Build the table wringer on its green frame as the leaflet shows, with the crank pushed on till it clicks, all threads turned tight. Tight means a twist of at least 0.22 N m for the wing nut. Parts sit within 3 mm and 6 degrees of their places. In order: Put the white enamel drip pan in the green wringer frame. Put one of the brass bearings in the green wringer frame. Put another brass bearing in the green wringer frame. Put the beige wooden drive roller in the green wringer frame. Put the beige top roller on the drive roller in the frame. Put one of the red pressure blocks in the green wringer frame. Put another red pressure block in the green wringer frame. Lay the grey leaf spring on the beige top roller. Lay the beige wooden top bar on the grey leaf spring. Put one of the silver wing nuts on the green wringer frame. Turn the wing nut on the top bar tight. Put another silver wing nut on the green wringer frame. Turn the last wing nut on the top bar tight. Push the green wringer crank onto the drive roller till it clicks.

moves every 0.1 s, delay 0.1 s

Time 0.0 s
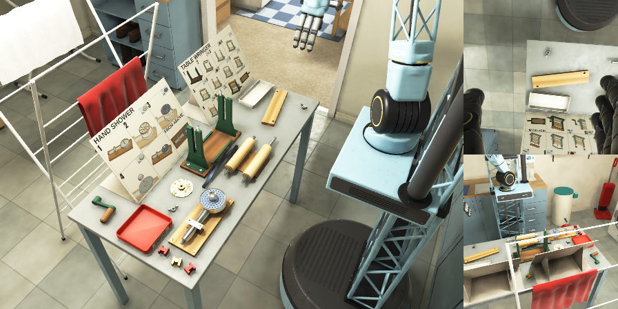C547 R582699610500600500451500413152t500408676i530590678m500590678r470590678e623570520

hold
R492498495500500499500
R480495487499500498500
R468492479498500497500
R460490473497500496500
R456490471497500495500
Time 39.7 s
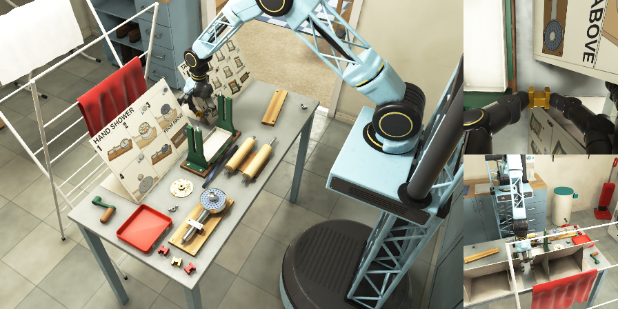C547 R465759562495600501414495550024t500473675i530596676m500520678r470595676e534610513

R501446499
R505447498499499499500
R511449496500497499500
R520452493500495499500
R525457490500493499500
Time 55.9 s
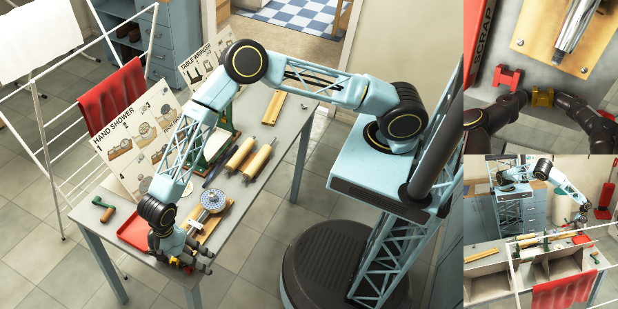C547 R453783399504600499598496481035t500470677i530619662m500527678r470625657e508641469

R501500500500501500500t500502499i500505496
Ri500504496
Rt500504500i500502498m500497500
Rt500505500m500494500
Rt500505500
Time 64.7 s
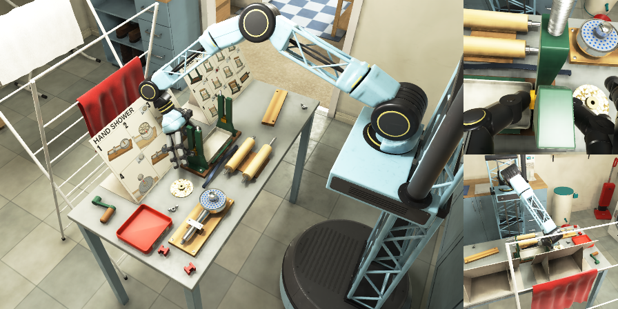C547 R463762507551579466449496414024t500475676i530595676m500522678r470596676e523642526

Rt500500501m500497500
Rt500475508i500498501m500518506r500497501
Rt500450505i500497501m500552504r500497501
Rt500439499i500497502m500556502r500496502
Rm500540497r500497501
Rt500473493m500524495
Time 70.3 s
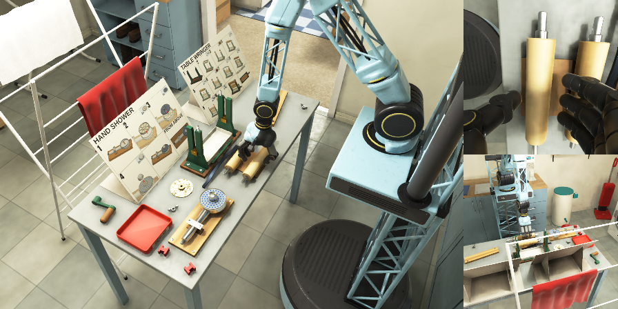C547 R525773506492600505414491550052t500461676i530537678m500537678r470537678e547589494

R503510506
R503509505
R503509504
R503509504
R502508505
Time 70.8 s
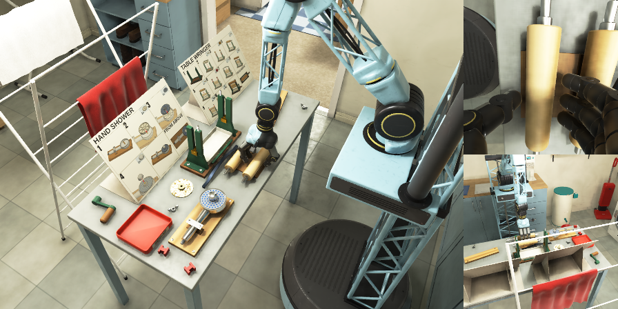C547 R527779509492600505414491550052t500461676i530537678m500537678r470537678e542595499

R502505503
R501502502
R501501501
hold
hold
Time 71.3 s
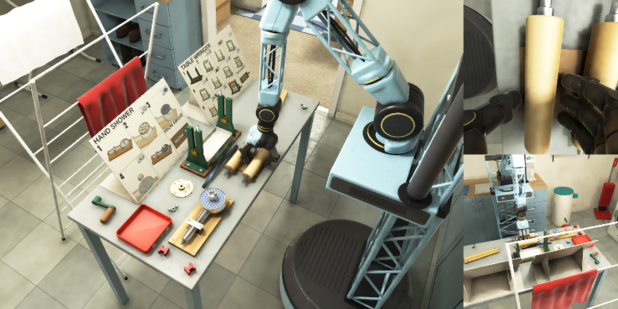C547 R527780510492600505414491550052t500461676i530537678m500537678r470537678e542596500

Rt500502500i500498500m500499500r500498500
Rt500505500i500495500m500495500r500495500
Rt500505500
Rt500505500i500495500m500496500r500495500
Rt500505500i500495500m500496500r500495500
Rt500505500i500495500m500496500r500495500
Rt500501500i500499500m500496500r500495500
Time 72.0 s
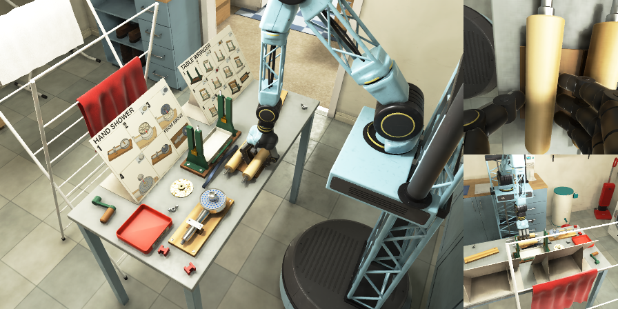C547 R527780510492600505414491550042t500467676i530531678m500532678r470531678e542596500

Ri500501500m500496500r500501500
Rt500510497i500495499m500497499r500496499
Rt500519494i500490498m500493498r500492498
Rt500526490i500486496m500489496r500487496
Rt500524491r500487496
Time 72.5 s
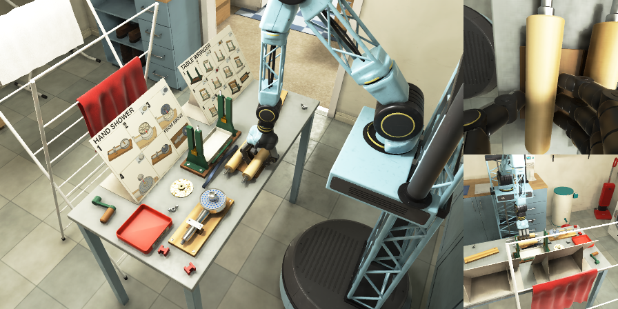C547 R527780510492600505414491550037t500468676i530529678m500529678r470529678e541596500

Rt500524492m500488497r500486496
hold
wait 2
R500485500
R500470500
R500457500499500501500
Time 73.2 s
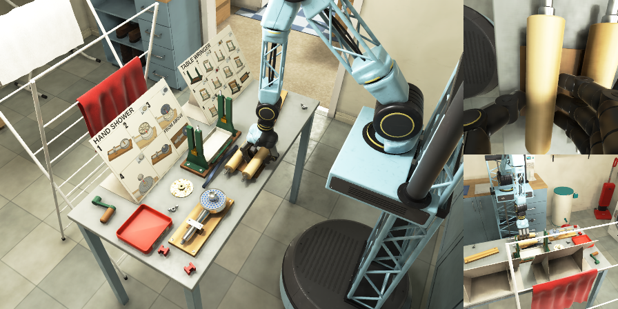C547 R527776510492600505414491550036t500470675i530529678m500529678r470529678e543595500

R500450500
R499447501
R497446501499500500500
R490447504
R482449509499500500500
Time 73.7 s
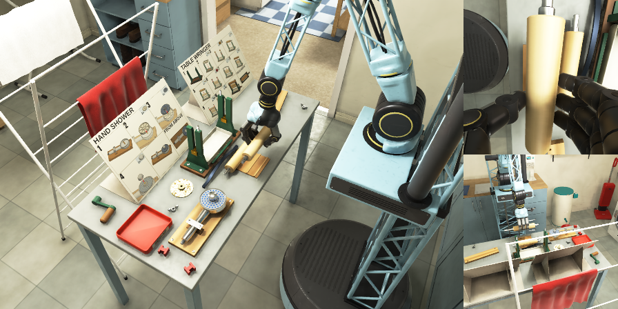C547 R526750510491600504414490550036t500470675i530529678m500529678r470529678e569575494

R472455513498500500500
R464463518
R457472522
R453478523499500501500
R452481522
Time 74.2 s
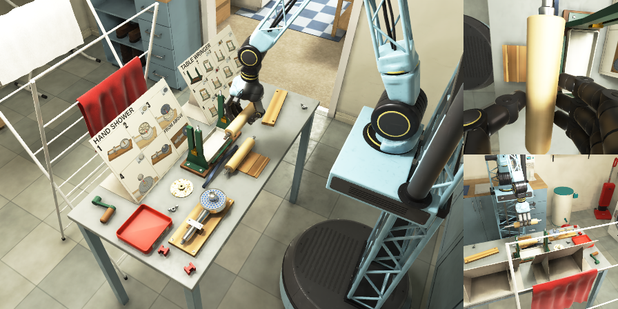C547 R508729519491600502414491550036t500470675i530529678m500529678r470529678e582569493

R453483523499500501500e484511516
R453483523
R454484523
R466497516499500502500
R482513508
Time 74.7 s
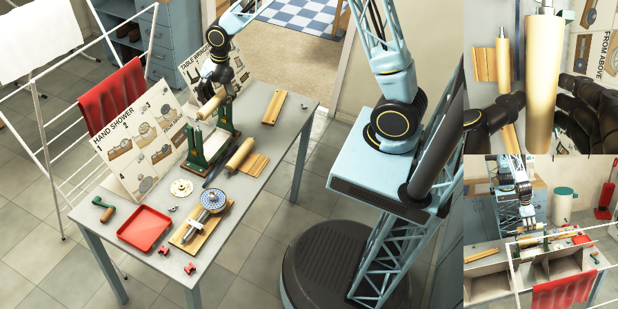C547 R483721531490600500414491550036t500470675i530529678m500529678r470529678e572575501

R494520504
R498518501
R500512499
R501506500
hold
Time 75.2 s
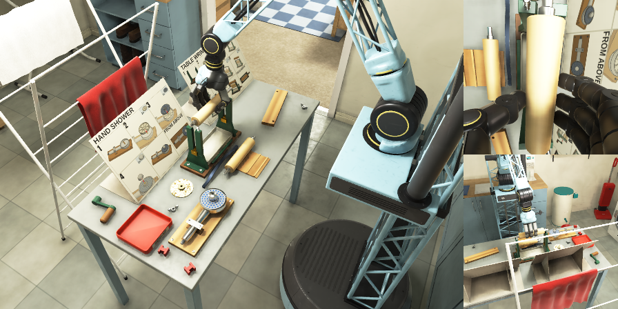C547 R480730532489599500414491550036t500470675i530529678m500529678r470529678e565580505

R501499500
hold
hold
R501505499
R501511499
R501510501
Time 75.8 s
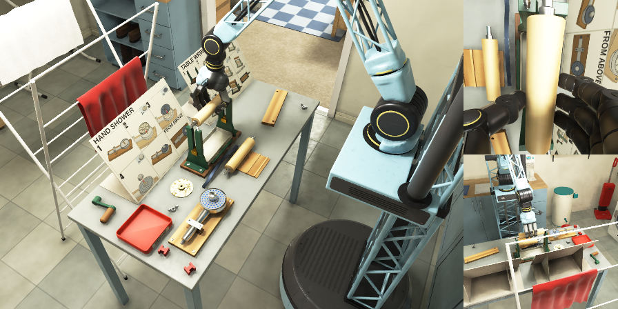C547 R480732532489599500414491550036t500470675i530529678m500529678r470529678e564581506

R501504503
R502503502
R501507501501500499500
R501512500502500498500
R500517499503500498500
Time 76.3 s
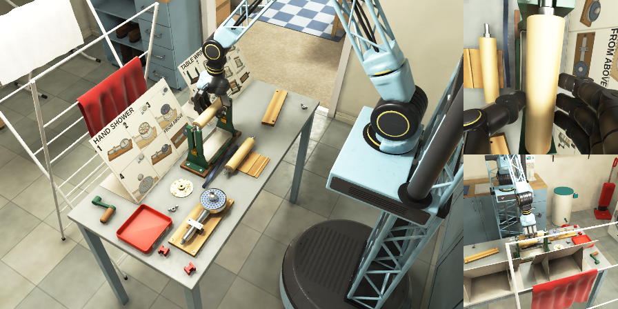C547 R480736533490599500414491550036t500470675i530529678m500529678r470529678e562583506

R500525499503500499500
R500532499502500499500
R500534499
R500530500501500500500
R501521500t500523492i500486496m500487496
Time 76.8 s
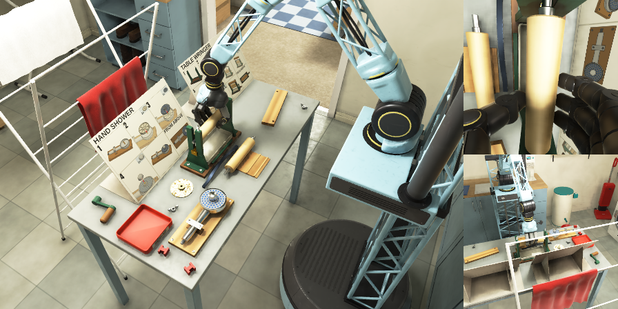C547 R480751533493600504414492550036t500470675i530529678m500529678r470529678e551590506

R501512500
R501505500
R500501500
hold
R500499500
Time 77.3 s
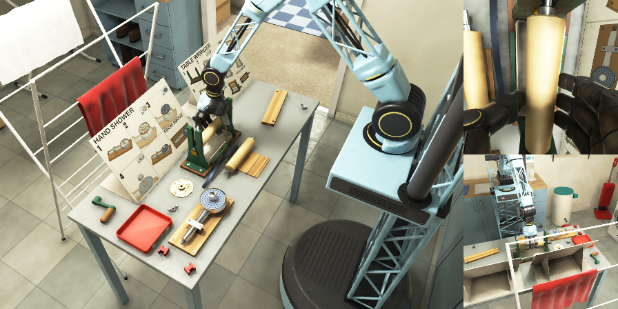C547 R480758533492600505414491550036t500469676i530529678m500529678r470529678e547594507

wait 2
R500500500t500512497i500493498m500494498r500493498
Rt500501500i500499500m500499500r500499500
Rt500499500i500501500m500501500r500501500
hold
R501501500t500500499i500501500m500501500r500501500
Rt500500499i500501500m500501500r500501500
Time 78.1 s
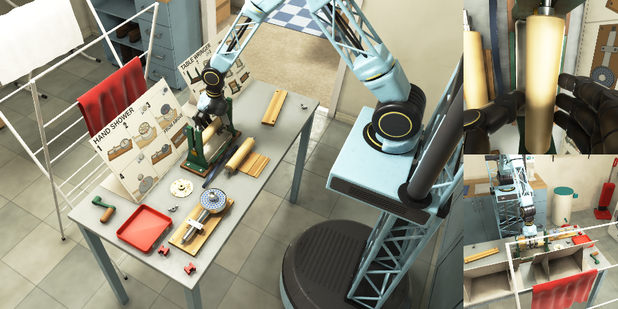C547 R480758533492600505414491550040t500467676i530531678m500530678r470530678e547594507

Rt500496500i500505500m500505500r500505500
Rt500493500i500507500m500508500r500508500
Ri500505500m500505500r500506500
Rt500496500r500503500
hold
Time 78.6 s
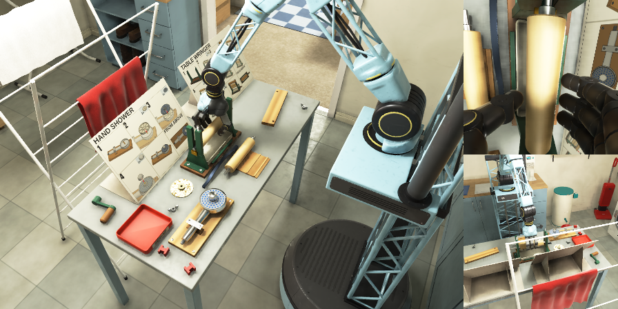C547 R480758533492600505414491550052t500462676i530537678m500537678r470537678e547594507

hold
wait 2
R502486499i500501500m500501500
R506473498500500501500
R519469494
R532475490
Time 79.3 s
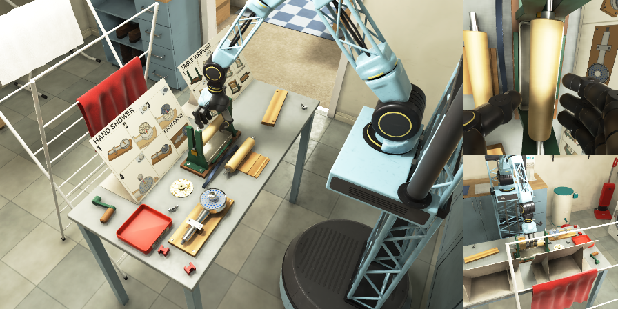C547 R482751532491599505414490550053t500461676i530537678m500538678r470537678e551590506

R542486486500500501500
R547498484
R546511485500500500500
R540522487500500500500
R528534491
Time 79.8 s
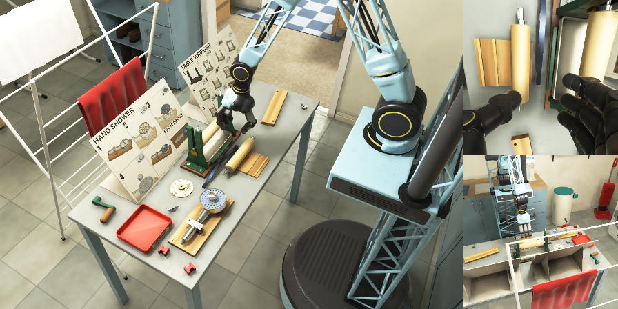C547 R505749524489599506414488550054t500461676i530538678m500538678r470537678e564579501

R517540495500500500500
R507536498
R503525499
R501513500
R500506500
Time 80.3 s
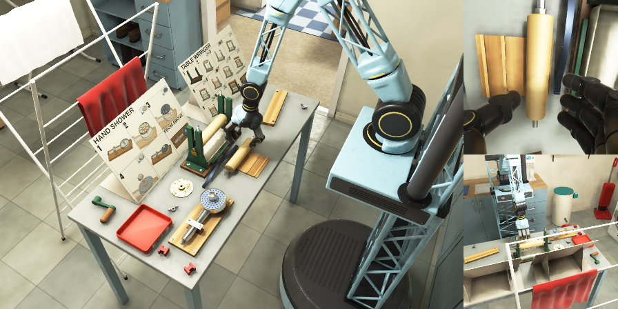C547 R512766522489599506414488550054t500461676i530538678m500538678r470537678e554588504

hold
hold
hold
R502509503501500501500
R503518506
R503519507
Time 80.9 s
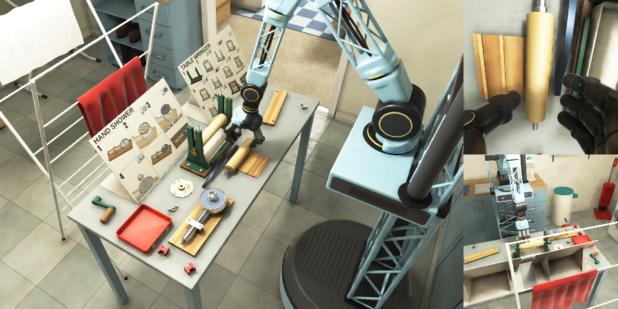C547 R512770523489599507414487550054t500461676i530538678m500538678r470537678e549592506

R503514506
R503511504
R503511504
R503511505
R502510504
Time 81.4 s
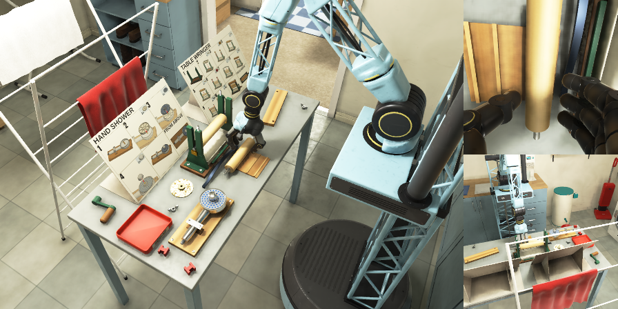C547 R513777526489599507414487550054t500461676i530538678m500538678r470537678e546596509

R501506503
R501503501
hold
hold
R500500500t500501500i500498500m500498500r500498500
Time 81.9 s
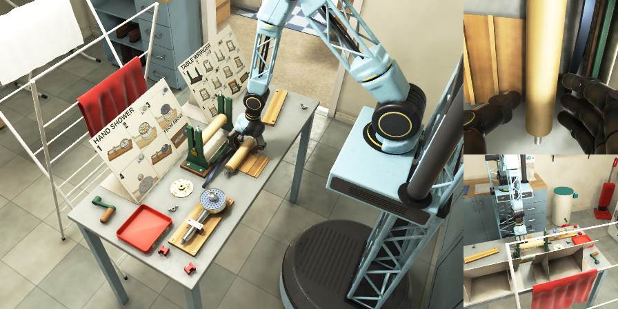C547 R514780527488599507414487550054t500461676i530538678m500538678r470537678e544598511

Rt500504500i500495500m500495500r500495500
Ri500495500r500495500
Rt500504500i500495500m500495500r500495500
Rt500504500i500495500m500495500r500495500
Rt500504500i500495500m500495500r500495500
Rt500504500i500495500m500495500r500495500
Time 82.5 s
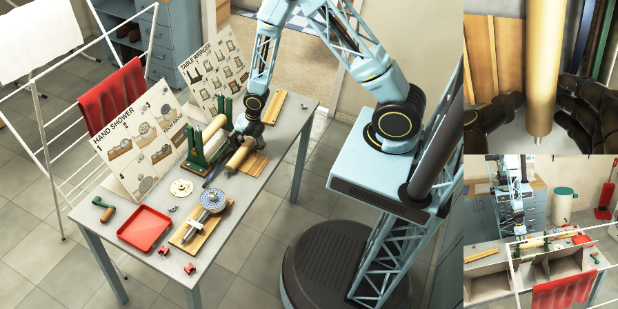C547 R514780527488599507414487550043t500465676i530531678m500532678r470531678e544599511

Rt500499500i500499500m500495500r500499500
Rt500504499i500497499m500498499r500497499
Rt500514496i500493498m500495498r500493498
Rt500523493i500489497m500490497r500489497
R500500500t500524492i500488496m500489497r500488496
Ri500486496m500487497r500487496
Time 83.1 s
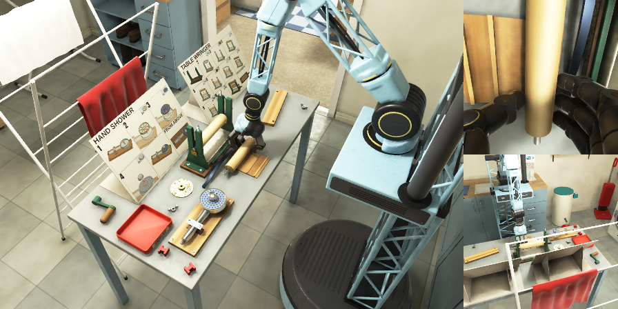C547 R514780527488599507414487550036t500469675i530528678m500528678r470528678e544599511

Rt500523492r500486496
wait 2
R500486500
R500470500
R500455500499500501500
R501447500
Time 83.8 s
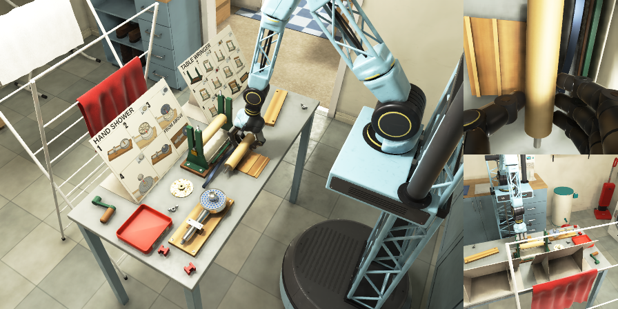C547 R514769527488599507414486550036t500468675i530528678m500528678r470527678e553590508

R501443501
R500442500498500501500
R498443500
R496444503498500501500
R486447506
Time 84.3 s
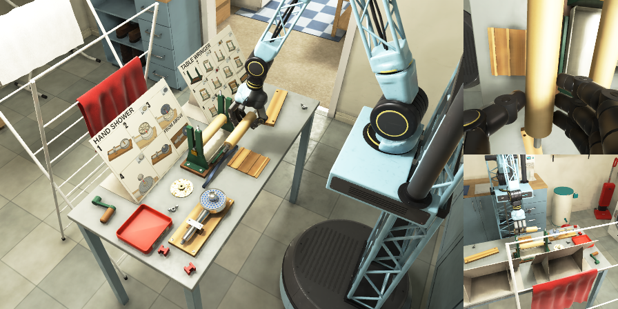C547 R514739528486599505415486550036t500468675i530528678m500528678r470527678e579572501

R475453510498500501500
R463465515e506500507
R455476520498500501500e491508515
R451484522498500501500
R453490520498500501500
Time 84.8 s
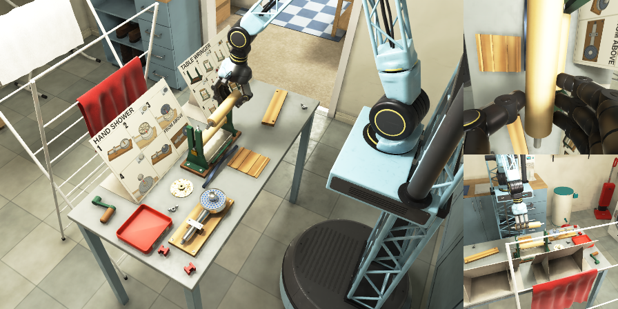C547 R496722535486599503415486550036t500468675i530528678m500528678r470527678e583571501

R468504513
R484518507
R494522502
R498518500
R501511500
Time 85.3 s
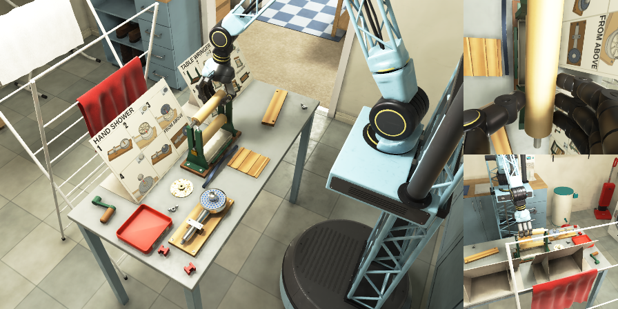C547 R484729540486599502415487550036t500468675i530528678m500528678r470527678e571579509

R502505500
hold
R500499500499500501500
hold
hold
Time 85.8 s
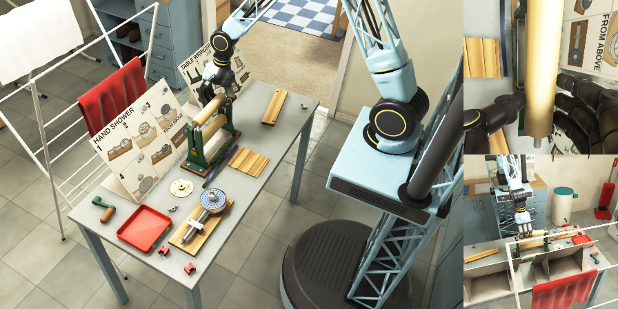C547 R484731540485599502415486550036t500468675i530528678m500528678r470527678e570579510

R501501500500499500500
R502503501
R502504501501500499500
R500504500
R499504498m500487496r500488497
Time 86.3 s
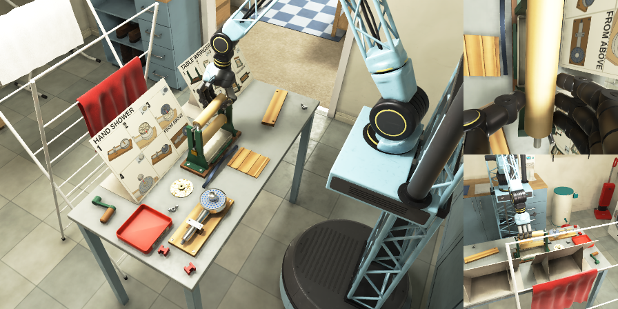C547 R485732541486599503414486550036t500468675i530528678m500528678r470527678e569580510

R499504498
R500506499499500501500
R500509499498500501500
R501514501497500502500
R501518502497500502500
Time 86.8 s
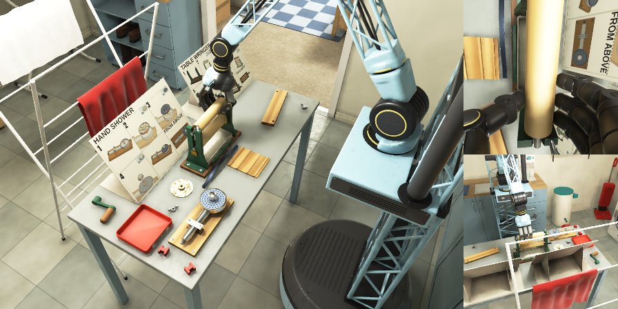C547 R484738540485599501414486550036t500468675i530528678m500528678r470528678e566583513

R502519502
R501518500499500501500
R501513500499500501500
R501508500
R500503500
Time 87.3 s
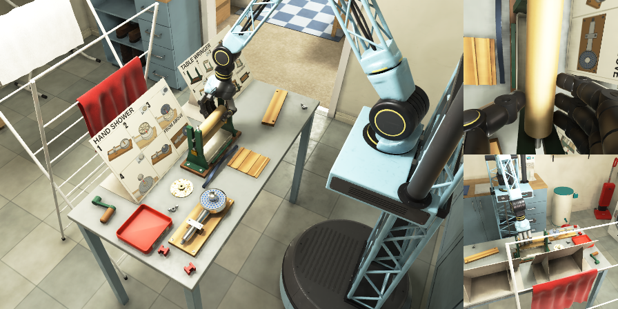C547 R485746540484599499415486550036t500468675i530528678m500528678r470528678e563587517

R500501500
hold
hold
hold
R500500500500500500500t500517495i500495499m500490497r500495499
Rt500504503i500509503m500505503r500509503
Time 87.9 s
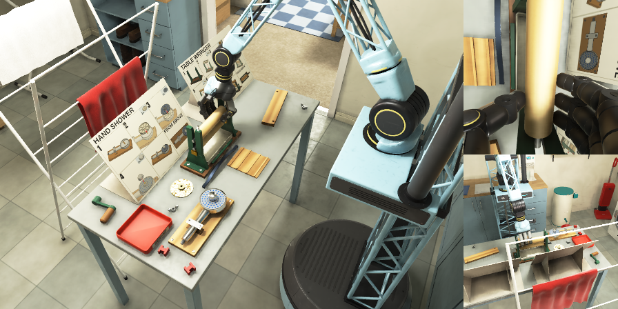C547 R484747540484599499415486550036t500468675i530528678m500528678r470528678e562587518

Rt500474508i500557501m500533506r500557501
Rt500447503i500576492m500546503r500576492
Rt500447499i500580477m500547498r500580477
Rt500461494m500531495
R501500500t500479494m500521495
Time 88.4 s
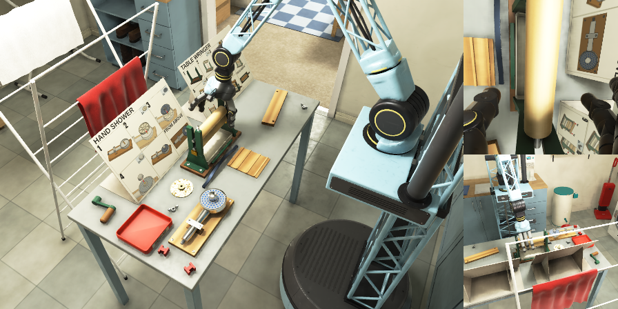C547 R484747540484599499415486550138t500418680i530617664m500580681r470616664e562587518

Rt500489496m500511497r500509493
Rt500495498i500505496
R500494500500499500500t500500499m500497500
R500482500501497499500t500505499i500504496m500493500
R500470498501494499500t500508499i500502498m500490499
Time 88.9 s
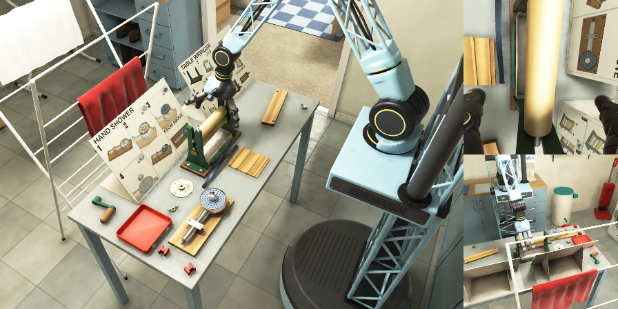C547 R485744540484599500413486548151t500412677i530624658m500586679r470623658e564586517

R499460494501491499500t500509499m500490499
R499458488501489499500t500510499m500490499
R497460479502487498500t500508500m500490500
R496469469502486497500t500507500m500490500
R494483460502486497500t500506500m500489500
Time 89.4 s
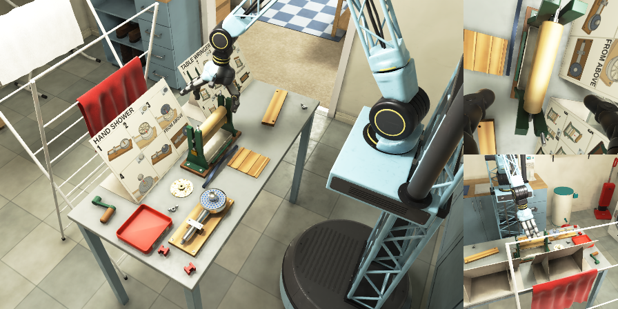C547 R484725533486599500406487531124t500424676i530625657m500571678r470623658e573578510

R494496455502487498500t500507500m500489500
R494506454501488498500t500508500m500488500
R494512454501489499500t500508500m500488500
R494516456501491499500t500509500m500488500
R494518456500491499500t500509500m500488497
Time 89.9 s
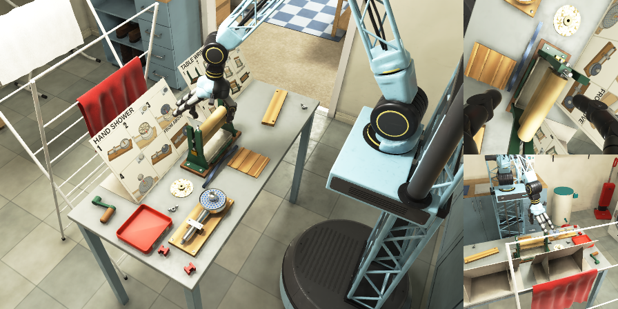C547 R481726509489599500401489508097t500433676i530625657m500554678r470623658e571576501

R494518456500491499500t500509500m500489492
R495518456501491499500t500509500m500500501
R495517456501491499500t500509500e481508488
R495518455500491499500t500509500
R494517457500491499500t500509496
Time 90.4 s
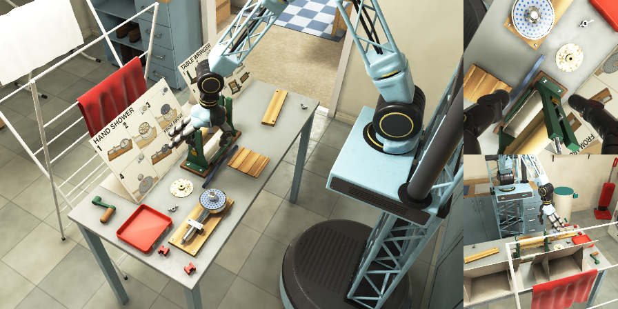C547 R477736485492600500401492491082t500446676i530625657m500551678r470623658e560580494

R494517456501491499500t500510491
R494517456501491499500t500510489
R495518456500492499500t500505501i500498502m500489499r500500499
R495517457500491499500t500499501i500500499m500499500r500501499
R495517456500491499500t500502495i500500499m500497500
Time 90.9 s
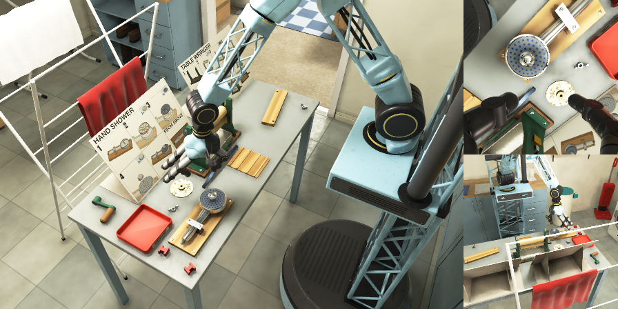C547 R474745461494600500403494474066t500458670i530624657m500547678r470622659e549586484

R494517456500491499500t500502493i500501499m500498496
R495518457501491499500t500502494m500495494
R495518456500491500500m500495492
R495517456500491500500m500496493
R494517457500491499500t500501500m500497497
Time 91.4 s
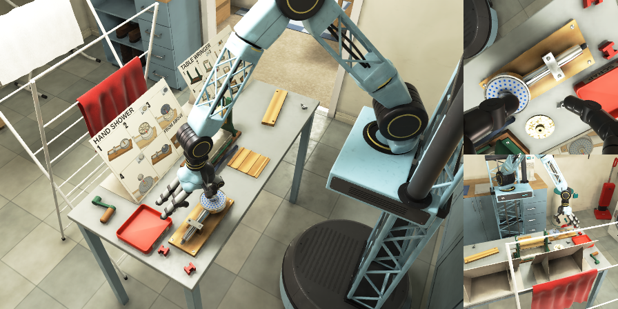C547 R471755437496600500409497458058t500460664i530625657m500541671r470622659e538594472

R495518456500491499500t500506503i500496504m500487498r500499500
R495518456500491500500t500497503i500500501m500500498r500502498
R495517456500491500500t500500501m500499500e484521479
R494517457500492499500t500505498i500498501m500492496r500502498
R494517458500492499500t500499499i500501499m500502500r500505496
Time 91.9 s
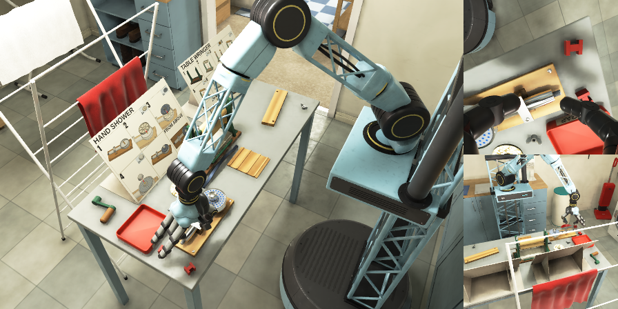C547 R468765413499600500418499443052t500461665i530624658m500536668r470620661e528605460

R495516459500491500500t500504498i500499500m500494497r500502498
R497514464500492500500t500496499i500503497m500507499r500505496
R497511473499495500500i500505496r500505496
R498507482499497500500i500503497
R499503491i500503497r500503497
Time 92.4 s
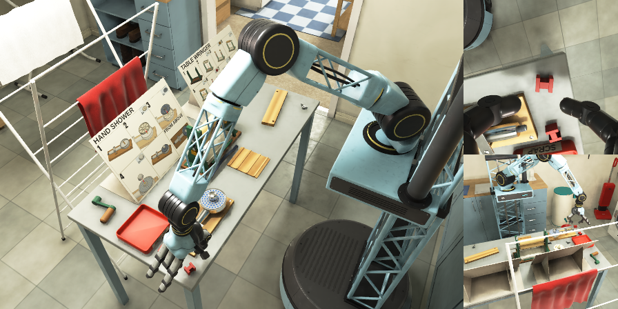C547 R466772394500600500426500433051t500462662i530620661m500537665r470623659e521617448

R500501496500499500500i500505496
Ri500503497
R500499500
Ri500505496
Ri500503497
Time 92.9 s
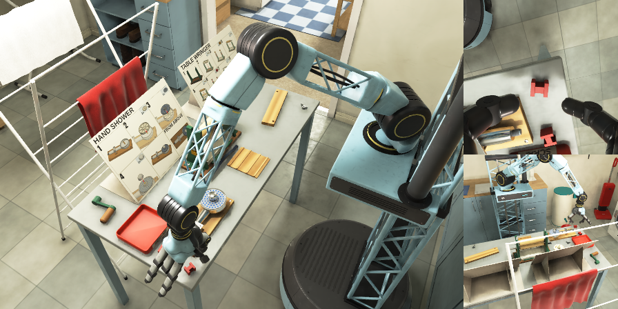C547 R466773393500600501427501432054t500460663i530618663m500538665r470625657e521618447

R500503501t500503495i500507494m500497495
R501511501499501500500t500505495m500495495
R501517501m500495496
R500517501500501501500m500496499
R500515500500501501500m500496499
